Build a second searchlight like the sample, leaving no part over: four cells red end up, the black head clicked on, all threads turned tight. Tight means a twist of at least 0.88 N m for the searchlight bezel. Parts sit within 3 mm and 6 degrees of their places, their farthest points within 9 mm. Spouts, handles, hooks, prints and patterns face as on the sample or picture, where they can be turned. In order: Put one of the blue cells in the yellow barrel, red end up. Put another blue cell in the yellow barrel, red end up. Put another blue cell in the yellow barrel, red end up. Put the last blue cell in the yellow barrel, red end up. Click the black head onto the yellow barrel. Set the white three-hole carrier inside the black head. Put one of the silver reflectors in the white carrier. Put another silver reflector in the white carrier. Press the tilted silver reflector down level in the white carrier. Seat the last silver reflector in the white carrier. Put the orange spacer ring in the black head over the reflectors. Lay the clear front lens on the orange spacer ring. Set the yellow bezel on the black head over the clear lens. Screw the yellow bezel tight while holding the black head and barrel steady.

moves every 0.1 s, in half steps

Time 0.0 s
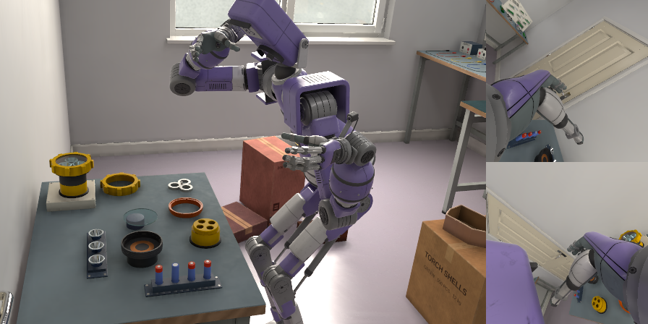C524 R487576632531514406405503469096t515488623i521606624m504606625r487607622e455622717 L534610538401488501501502600096t515512623i521394624m504394625r487393622e583685596

hold
R500494500e500492506 L500494500e511494503
R502482501e502472516 L500482500e527480508
R504466501e504454524 L502466501e535462509
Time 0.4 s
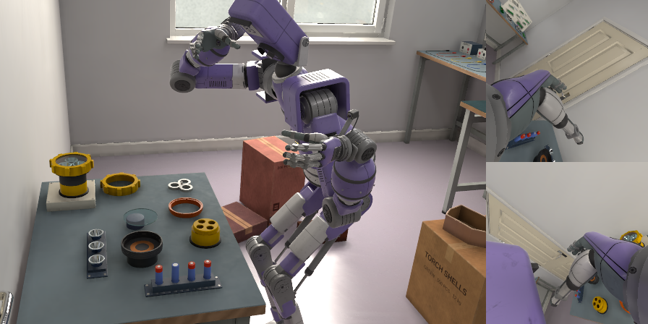C524 R487574632531514406405503469096t515488623i521606624m504606625r487607622e455620718 L534608538401488501501503600096t515512623i521394624m504394625r487393622e586683597

R502452501501500502500e506442523 L502452501501500502500e537450507
R502440501e507434519 L502442501e537442499
R500446500e508440516 L500448500e528446497
R502450499498500501500e510446516 L500452500498500501500e520450499
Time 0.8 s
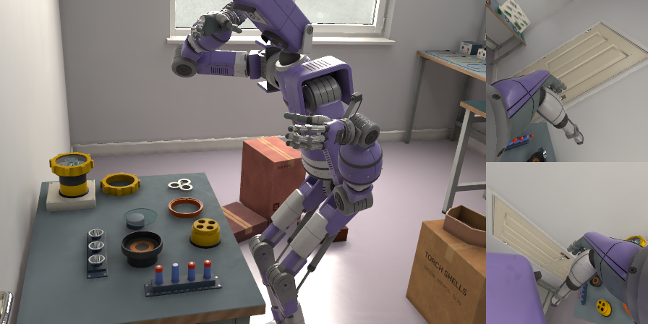C524 R488561632531515406405502469096t515488623i521606624m504606625r487607622e456606722 L535596539401487501501503600096t515512623i521394624m504394625r487393622e593671597

R500460500e510456516 L500458500e514456505
R501462502e512460515 L500460500e512456505
R498462501e512460515 L500462500e514454507
R498462499e515460517 L500464500e517454508
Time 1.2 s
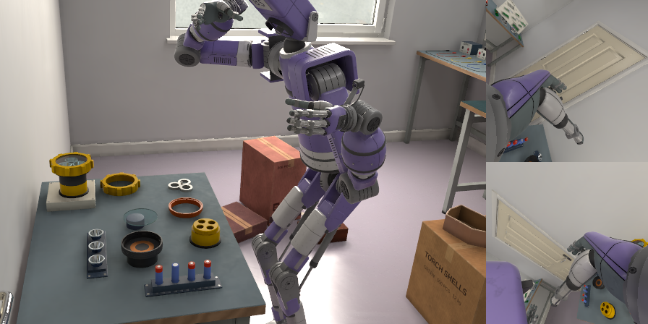C524 R488554632531514406405502469096t515488623i521606624m504606625r487607622e458597725 L535588539401487501501503600096t515512623i521394624m504394625r487393622e596662598

R496478499501500498500e516472521 L498476499501500498500e515458517
R494496500e512490515 L498492499e515474517
R496502499 L498502499
hold
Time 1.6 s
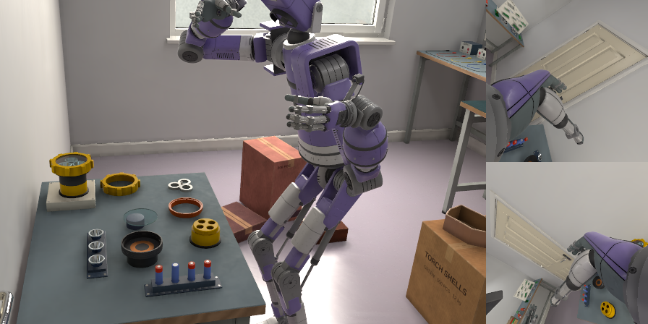C524 R487552632531514406405503469096t515488623i521606624m504606625r487607622e461595728 L534586538401488501501502600096t515512623i521394624m504394625r487393622e599656601

hold
hold
hold
B501503501
B504509504
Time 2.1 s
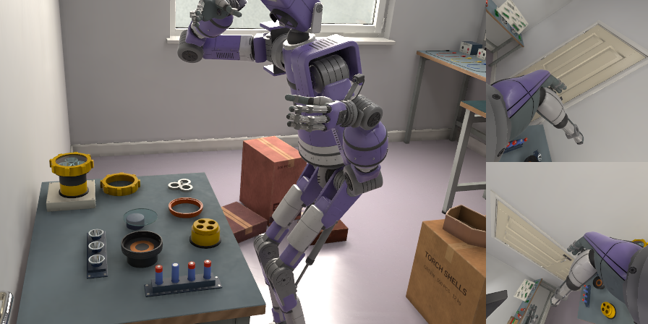C524 R487551632531514406405503469096t515488623i521606624m504606625r487607622e461594728 L535585538401488501501503600096t515512623i521394624m504394625r487393622e599656600

L499500498 B507515506
B509521509
B511526511
B513531513
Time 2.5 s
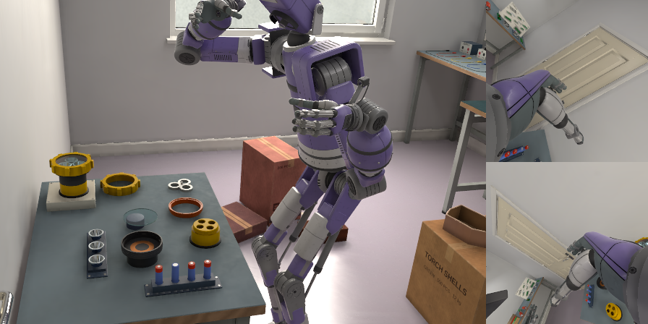C524 R488551621533514407406503467096t515488623i521606624m504606625r487607622e459594716 L537585529401488499499503600096t515512623i521394624m504394625r487393622e600656592

B514534513
B514535514
R500500500 B515536515
B515536515
